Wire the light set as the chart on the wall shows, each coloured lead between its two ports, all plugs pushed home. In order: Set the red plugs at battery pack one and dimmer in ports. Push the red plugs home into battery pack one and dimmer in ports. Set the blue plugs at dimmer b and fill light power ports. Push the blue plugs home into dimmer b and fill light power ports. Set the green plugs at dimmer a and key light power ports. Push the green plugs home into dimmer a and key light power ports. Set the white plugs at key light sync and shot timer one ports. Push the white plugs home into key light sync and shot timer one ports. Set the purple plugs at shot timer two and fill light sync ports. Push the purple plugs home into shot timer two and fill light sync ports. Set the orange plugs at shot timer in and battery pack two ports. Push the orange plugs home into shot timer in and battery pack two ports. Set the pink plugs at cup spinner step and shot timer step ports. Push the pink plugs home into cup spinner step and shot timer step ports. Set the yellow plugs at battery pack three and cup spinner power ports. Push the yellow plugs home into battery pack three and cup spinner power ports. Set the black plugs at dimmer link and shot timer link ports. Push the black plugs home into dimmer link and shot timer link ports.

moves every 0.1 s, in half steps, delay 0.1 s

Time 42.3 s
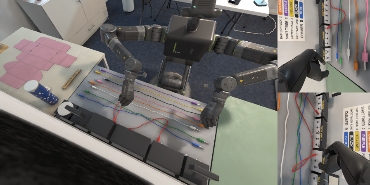C561 R470666327437575477533499406011t516528624i515566625m507543574r490540566l479539559e450625426 L587666291531574441589500546011t515472625i515435625m507457574r490460566l478461559e670614347

hold
hold
hold
R482502509500506500500 L495502497500496500500
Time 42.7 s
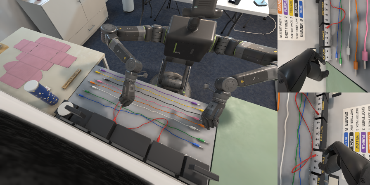C561 R471666326437575478533500406011t516528624i515566625m507543574r490540566l479539559e450625426 L587666290531574441589500546011t515472625i515435625m507457574r490460566l478461559e670614347

R459508515500512500500 L490506493500490500500
R435512523500520500500 L483510489500484500500
R420514529500524500500 L478512486500482500500
R412514532500526500500e491512531 L473514482500478500500
